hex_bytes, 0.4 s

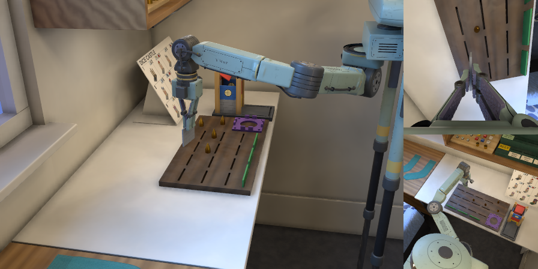R -60 604 1359, -1 100 -3, 89 0 -45, 4. Base. Camera 770, -1 43 90, 100 3 0

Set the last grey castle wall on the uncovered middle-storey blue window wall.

C6D76066F81E7EEB72FFF800800800
